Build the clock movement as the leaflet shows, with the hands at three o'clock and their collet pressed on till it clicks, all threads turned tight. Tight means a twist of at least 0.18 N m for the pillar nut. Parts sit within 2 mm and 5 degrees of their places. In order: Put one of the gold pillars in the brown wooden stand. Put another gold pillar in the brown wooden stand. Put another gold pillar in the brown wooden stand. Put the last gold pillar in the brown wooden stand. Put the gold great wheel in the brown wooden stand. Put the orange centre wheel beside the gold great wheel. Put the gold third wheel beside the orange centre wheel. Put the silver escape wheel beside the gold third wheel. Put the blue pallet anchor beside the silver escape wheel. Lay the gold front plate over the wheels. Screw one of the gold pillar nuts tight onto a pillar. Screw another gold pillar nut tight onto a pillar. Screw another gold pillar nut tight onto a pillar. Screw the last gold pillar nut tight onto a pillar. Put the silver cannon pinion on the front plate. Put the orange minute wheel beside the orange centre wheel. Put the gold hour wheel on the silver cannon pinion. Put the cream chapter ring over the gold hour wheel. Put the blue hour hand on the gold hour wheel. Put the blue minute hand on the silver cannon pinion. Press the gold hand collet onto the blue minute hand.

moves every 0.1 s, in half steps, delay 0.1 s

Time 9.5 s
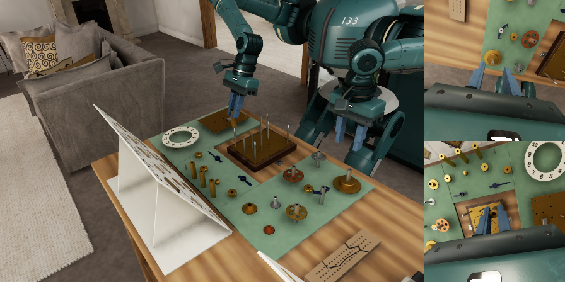C534 R499620460471593479443501582014e497542541 L567615407500600500443500582038e641555394

R500518500e503498492
R500522500e502504488
R500514500500500502500
hold
hold
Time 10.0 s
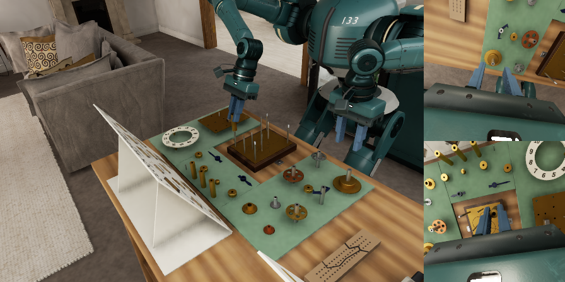C534 R499624460471593479443500582014e497543539 L567615407500600500443500582038e641555394

hold
hold
R500516500
R500532500
R500544500
R500548500
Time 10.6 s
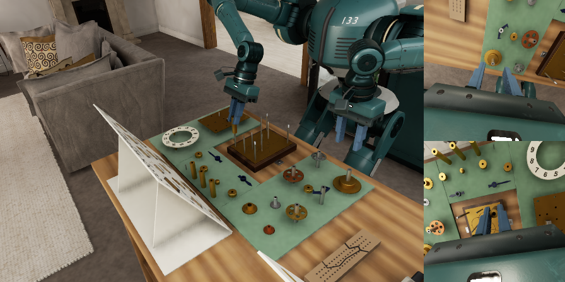C534 R499627460470593479443500582014e496545538 L567615407500600500443500582038e641555394

R500550500
R500546502
R500536500
R500522500
R500512500
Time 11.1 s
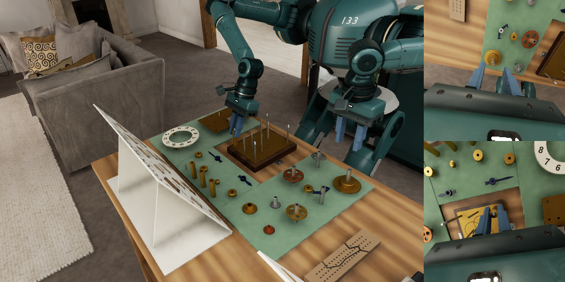C534 R499639460470593479443500582014e495551535 L567615407500600500443500582038e641555394

hold
hold
R500502500502500500524
hold
R500502500500500500500
